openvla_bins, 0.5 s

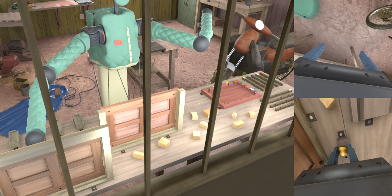R -513 368 1264, 0 84 54, -43 -48 76, 28. L 520 -559 2286, 0 84 54, 86 -28 43, 110. Base. Camera 1038, 0 -84 -54

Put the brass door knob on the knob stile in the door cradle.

150 74 139 100 135 118 43 128 128 128 128 128 128 255 128 128 128
